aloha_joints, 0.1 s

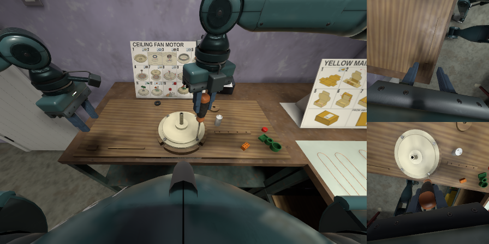R joints 116 27 -96 108 114 -87 57, 379 -56 229, 0 2 -100, 38 -92 -2, 29. L joints 131 69 -123 121 105 -87 -42, 371 301 174, 1 -1 -100, -100 0 -1, 46. Torso joints 387. Base. Head 0 48. Camera 108 0 463, 67 0 -74, 0 -100 0
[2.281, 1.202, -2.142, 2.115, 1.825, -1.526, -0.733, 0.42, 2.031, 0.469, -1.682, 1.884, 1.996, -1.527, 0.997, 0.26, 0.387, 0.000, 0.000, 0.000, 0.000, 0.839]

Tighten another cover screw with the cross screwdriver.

[2.280, 1.202, -2.142, 2.115, 1.825, -1.525, -0.733, 0.42, 1.976, 0.469, -1.622, 1.877, 1.962, -1.581, 0.498, 0.01, 0.387, 0.000, 0.000, 0.000, -0.002, 0.837]
